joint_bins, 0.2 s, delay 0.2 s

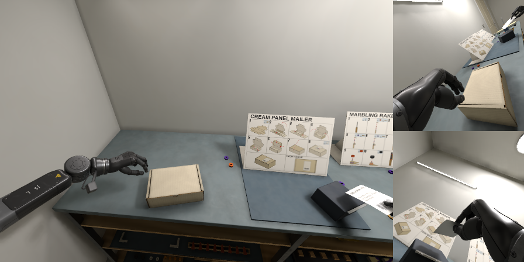R joints 12 82 -75 53 71 96 35, 338 -624 174, 91 31 -26, 25 9 96, 0, tips 14 39 124, 17 50 124, 6 45 64, -10 42 57, -22 41 52. L joints 43 61 -54 91 -50 35 115, 504 226 146, 23 -46 -86, -52 68 -51, 5, tips 15 -37 125, 24 -56 126, 6 -57 125, -10 -40 66, -22 -39 59. Torso joints 380. Base. Head 0 35. Camera 78 -1 650, 82 0 -57, 0 -100 0

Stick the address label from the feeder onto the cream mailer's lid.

127 134 128 146 129 124 115 0 128 128 128 128 128 128 128 128 128 128 128 128 128 128 128 131 125 122 132 121 119 136 13 128 128 128 128 128 128 128 128 128 128 128 128 128 128 128 128 128 128 128 128 128
